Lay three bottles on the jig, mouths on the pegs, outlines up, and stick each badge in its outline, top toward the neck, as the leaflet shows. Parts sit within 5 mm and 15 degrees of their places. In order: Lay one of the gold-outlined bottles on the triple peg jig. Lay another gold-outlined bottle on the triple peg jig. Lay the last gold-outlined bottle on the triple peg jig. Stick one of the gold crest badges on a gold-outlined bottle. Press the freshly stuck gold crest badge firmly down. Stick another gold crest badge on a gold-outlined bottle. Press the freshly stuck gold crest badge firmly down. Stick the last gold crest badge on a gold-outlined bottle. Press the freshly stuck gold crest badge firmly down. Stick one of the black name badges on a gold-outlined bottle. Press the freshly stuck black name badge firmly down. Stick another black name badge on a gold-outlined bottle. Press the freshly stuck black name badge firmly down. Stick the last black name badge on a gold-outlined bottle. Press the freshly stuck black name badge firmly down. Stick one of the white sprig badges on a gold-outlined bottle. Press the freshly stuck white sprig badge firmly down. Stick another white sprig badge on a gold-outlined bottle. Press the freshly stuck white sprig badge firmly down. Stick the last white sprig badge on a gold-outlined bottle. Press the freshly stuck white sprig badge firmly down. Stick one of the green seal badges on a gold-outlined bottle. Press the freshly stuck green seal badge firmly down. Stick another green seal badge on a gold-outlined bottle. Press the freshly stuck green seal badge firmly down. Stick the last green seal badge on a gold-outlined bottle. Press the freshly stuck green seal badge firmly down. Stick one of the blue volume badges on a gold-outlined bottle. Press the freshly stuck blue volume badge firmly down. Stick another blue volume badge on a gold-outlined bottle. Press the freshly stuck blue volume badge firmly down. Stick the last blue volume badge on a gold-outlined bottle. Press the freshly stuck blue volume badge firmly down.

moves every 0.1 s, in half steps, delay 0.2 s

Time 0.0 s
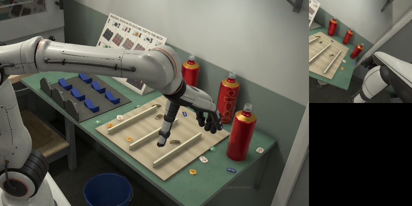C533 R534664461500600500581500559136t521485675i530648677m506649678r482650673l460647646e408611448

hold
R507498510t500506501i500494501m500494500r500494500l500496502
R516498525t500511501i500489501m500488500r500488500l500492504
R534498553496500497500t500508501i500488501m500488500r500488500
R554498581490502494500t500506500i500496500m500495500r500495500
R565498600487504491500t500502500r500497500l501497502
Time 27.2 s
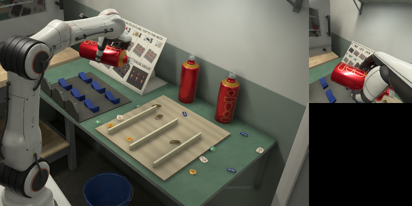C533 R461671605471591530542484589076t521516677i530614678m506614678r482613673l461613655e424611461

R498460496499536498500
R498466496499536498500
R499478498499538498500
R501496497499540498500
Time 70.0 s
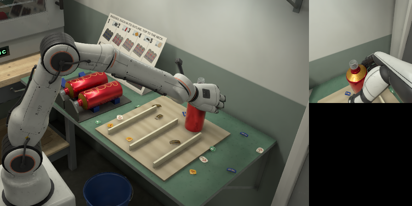C533 R560699564492570571599500512116t521498677i530635678m506635678r482635673l461634652e442617482

R494490507490518498500
R495492504490520498500
R496494502489520501500
R496494502491516500500
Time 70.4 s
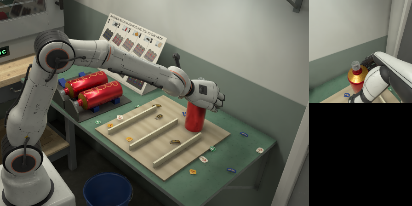C533 R560698565499574567600500501116t521498677i530635678m506635678r482635673l461634652e439616482

R496496500491514500500
R494496501492514502500
R496492502494514501500
R498494501494514501500
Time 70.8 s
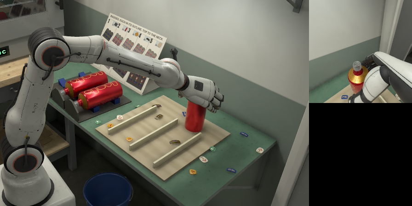C533 R560698566507578562599500488116t521498677i530635678m506635678r482635673l461634652e435615483

R498496501492516502500
R496498500492518502500
R496496500492522502500
R496494502490526502500
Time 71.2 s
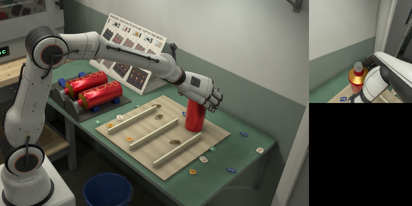C533 R560697566514581556597500476116t521498677i530635678m506635678r482635673l461634652e433614484

R496496502490534502500
R495498503491548504500
R494496505493560503500
R494498505498566501500
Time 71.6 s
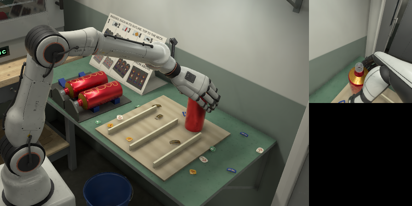C533 R560696566524585547589500454116t521498677i530635678m506635678r482635673l461634652e432615487

R492504506506568493500
R491510504511566486500
R490514502512562479500
R490518502512560470500
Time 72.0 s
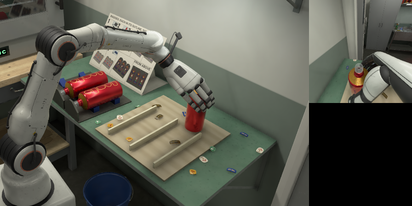C533 R560696566546583531556499417116t521498677i530635678m506635678r482635673l461634652e437619498

R489522505512558464500
R486530507507554459500
R486536507504550456500t500503500i500497500m500496500r500496500l499496502
R487540510499548456500t500509500i500491500m500495500r500495500l499495502
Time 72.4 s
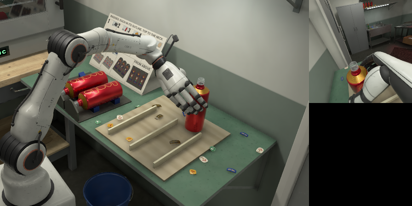C533 R559698566574566511515500401116t521498677i530635678m506635678r482635673l461634652e442627512

R491540509496544458500t500504500i500496500m500495501r500495500l500496502
R493540508493538461500t500504500i500496500m500495501r500495500
R498536505492534464500m500499500r500496500
R499530503493526472500t500499500i500501500r500499500
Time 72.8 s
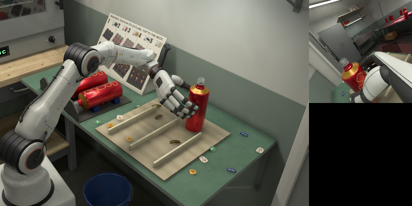C533 R558705567590539481480499402104t521504677i530629678m506630678r482630672l461629654e449646530

R500526500495518480500t500501500i501500500m500500499r500498500l500499500
R501512497498508490500t500509500i500495500m500496500r500495500l500497501
R500506496498502496500t500502500i500498500m500497500r500496500l500494501
Rt500503500i500496500m500495501r500495500l500493501
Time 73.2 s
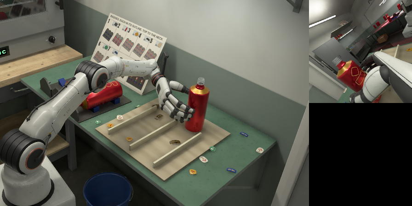C533 R558709568591521464463500407102t521505677i530628678m506628678r482627672l461628654e455667540

Rt500503500i500496500m500495500r500495500
Rt500503500m500495500r500495500l499496500
Rt500503500i500496500m500495500r500495500l500497500
Rt500503500i500496500m500495500r500495500l500497500
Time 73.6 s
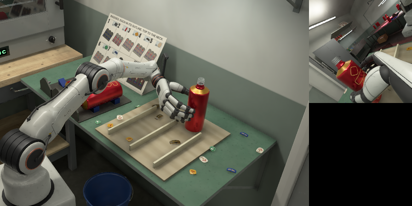C533 R558709567591520464463500407090t521511677i530623678m506622678r482620672l461621655e455669540

Rt500503500i500496500m500495500r500495500l500497500
Rt500504500i500495500m500495500r500495500l500497500
Rt500504500i500495500m500495500r500495500l500497500
Rt500504500i500495500m499500500r500495500l500497500
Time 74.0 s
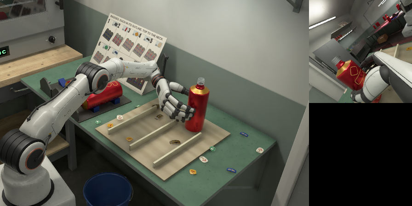C533 R558709567591520464463500407082t521514677i530618678m506616678r482614673l461616655e455669540

Rt500506500i500497500m500498500r500499500l500499500
Rt501518498i500492499m500495499r500498500
Rt502530496i500487498m500492498r500497500
Rt502531495i500485498m500491498r500496499
Rt501532495i499483498m500489498l500497500
Ri499482498
hold
Rr501496500
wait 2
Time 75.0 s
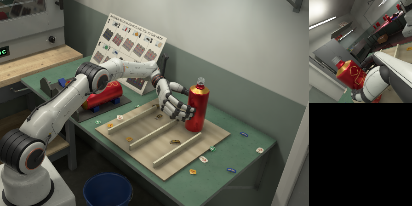C533 R558709567591520464463500407076t522517677i530614678m505614678r482612673l461611655e455669540

R500498496
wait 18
R498480496
R494456496500498504500
R483424497496494520500
R465404497490490536500
R443410496486484546500
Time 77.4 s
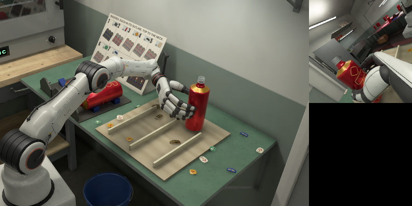C533 R557706567591522465464499407076t521517677i529614678m505614678r482612673l461611655e455666539

R424432498486482551500
R410456502484480552500
R406472507482478555500
R404480512481474558500
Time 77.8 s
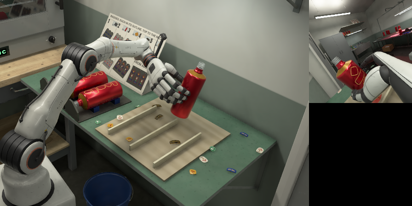C533 R545690568583548472479481404076t521517677i529614678m505614678r482612673l461611655e445644531

R410482520483472557500
R419484525482470555500
R426488530483468557500
R430488531483464557500
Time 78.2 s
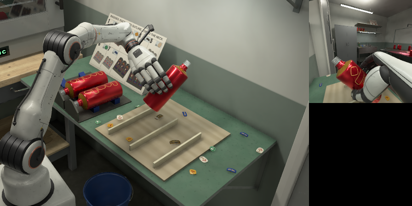C533 R524687571562576478510465407076t521517677i529614678m505614678r482612673l461611655e433631523

R431486532484460556500
R436488532485458553500
R439488535485454553500
R441490534486452551500
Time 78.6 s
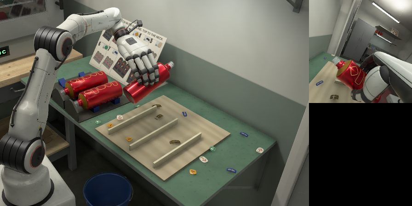C533 R506686579530593479550465421076t521517677i529614678m505614678r482612673l461611655e428627520

R441490534488450550500i500483498m501489498r499496499
R440492537490448549500
R445492537491448546500
R443492538492444544500
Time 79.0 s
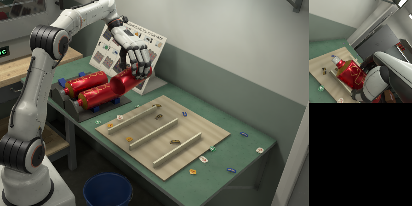C533 R491685587500596472585485449076t522517677i529614678m505614678r482611673l461611655e426626519

R441492539494442543500
R439494540495440542500
R438494542497438541500
R438494542499438536500t499532495r501496500
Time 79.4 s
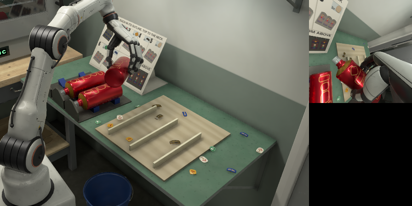C533 R477684595482590460598514489076t523517677i530614678m506614678r481611672l461611655e425627520

R436492543503436534500
R432492543504434531500
R432492543507436528500
R429492547508434527500
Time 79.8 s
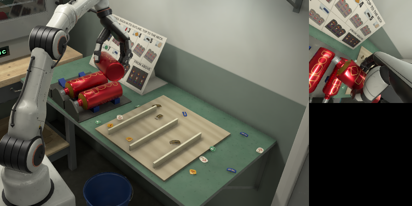C533 R463683604480583447584542535076t522517677i530614678m506614678r482611673l461611655e423629523

R428492549511434524500
R427490552515434522500
R426490555516436519500
R425490562517436516500t498531495
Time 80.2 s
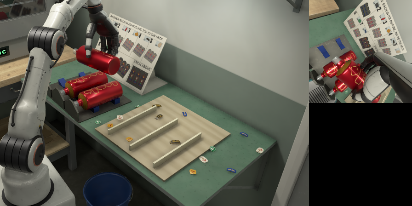C533 R449683615493582443546553571076t522517677i530614678m506614678r482611673l461611655e421630526

R428492567519438513500
R438498571520442510500
R445510570521446508500
R456540561522450505500
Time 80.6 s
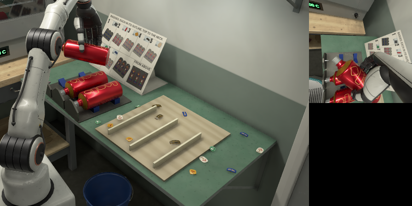C533 R433682629510588453498547588076t521517677i530614678m506614678r482611673l461611655e418634531

R464566546521454503500
R474588530523458502500
R484596517525460501500
R491592504522464501500
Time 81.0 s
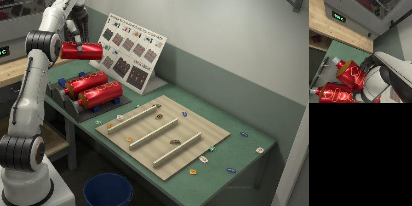C533 R424691644523593473460534585076t521517677i530614678m506614678r482612673l461611655e416637534

R497584499520472500500
R500564496515484499500
R500538496507494501500
R498514496503498501500
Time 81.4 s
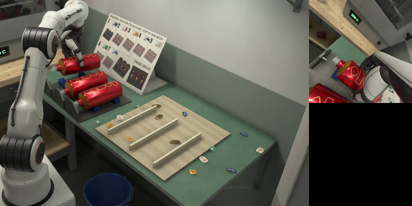C533 R421712648528596494438523575076t521517677i530614678m506614678r482612673l461611655e416631528

hold
R499496498
hold
hold
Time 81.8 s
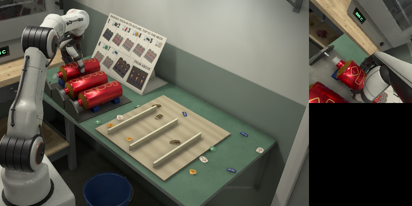C533 R421718648528596498435520573076t521517677i530614678m506614678r482612673l461611655e416631527

R500494496
Rt501532495
hold
R498496496
